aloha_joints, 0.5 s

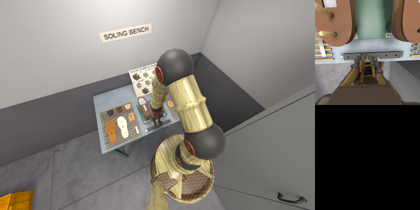R joints -2 5 44 119 0 12 3, 374 16 72, 0 0 -100, -1 -100 0, 18. Torso joints 286. Base. Camera 39 163 955, 48 -22 -85, -41 -91 0
[-0.043, 0.088, 0.766, 2.083, -0.002, 0.201, 0.052, 0.14, 0.286, 0.000, 0.000, 0.000]

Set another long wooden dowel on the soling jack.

[-0.047, 0.118, 0.785, 2.062, -0.003, 0.172, 0.058, 0.14, 0.286, 0.000, 0.000, 0.000]
